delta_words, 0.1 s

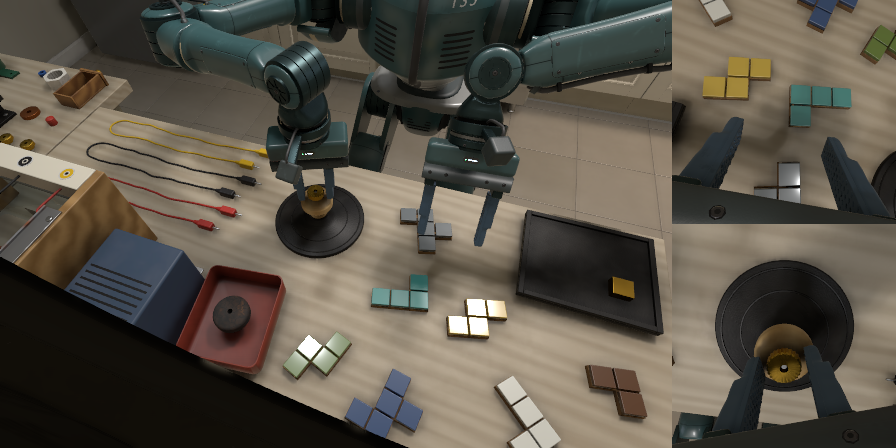R -58 472 395, 0 100 -1, -100 0 -3, 35. L 139 453 298, -16 84 -52, -96 -1 28, 68. Base. Camera 555, -4 82 57, 100 5 0

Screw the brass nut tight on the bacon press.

R right 0 cw 5 close 35 L right 0 B500500500
